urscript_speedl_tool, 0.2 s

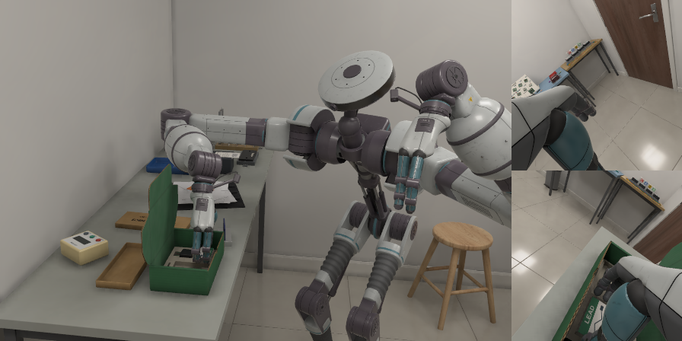R -128 717 1399, 1 99 14, -10 14 -99, 70, tips 21 13 153, 30 103 154, 6 103 154. L 340 386 1042, 0 100 -1, 44 1 90, 119, tips 22 14 152, 30 -130 154, 6 -130 154. Base. Camera 764, 1 32 95, 100 -3 0

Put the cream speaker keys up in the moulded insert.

speedl(in_tool([0.001, -0.001, -0.059, 0.00, 0.00, 0.00]), a=5) # right
rq_move(105) # right
set_thumb([0.000, 0.000, 0.000]) # right
set_index([0.000, 0.000, 0.000]) # right
set_middle([0.000, 0.000, 0.000]) # right
speedl(in_tool([0.000, 0.000, 0.000, 0.00, 0.00, 0.00]), a=5) # left
rq_move(0) # left
set_thumb([0.000, 0.000, 0.000]) # left
set_index([0.000, 0.000, 0.000]) # left
set_middle([0.000, 0.000, 0.000]) # left
set_base([0.000, 0.000, 0.00])
